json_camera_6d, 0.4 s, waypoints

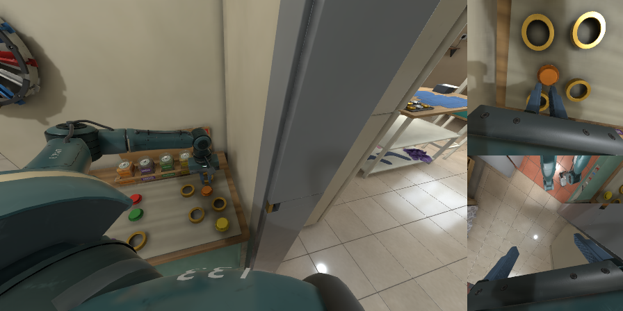R 354 22 131, 0 76 65, -88 -31 37, 110. L -114 105 659, -1 76 64, -97 15 -20, 16. Base. Head 29 40. Camera 1392, 0 -76 -64
{"right": {"position": [0.354, 0.022, 0.131], "rotation": [-0.479, 0.566, -0.670, -0.878, -0.309, 0.366], "gripper": 0.110}, "left": {"position": [-0.114, 0.105, 0.659], "rotation": [0.243, 0.628, -0.739, -0.970, 0.146, -0.195], "gripper": 0.016}, "base": [0.000, 0.000, 0.000], "head": [0.498, 0.701]}

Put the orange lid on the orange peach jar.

{"right": {"position": [0.354, 0.022, 0.131], "rotation": [-0.479, 0.567, -0.670, -0.878, -0.309, 0.366], "gripper": 0.110}, "left": {"position": [-0.112, 0.124, 0.659], "rotation": [0.242, 0.625, -0.742, -0.970, 0.146, -0.194], "gripper": 0.016}, "base": [0.000, 0.000, 0.000], "head": [0.497, 0.701]}
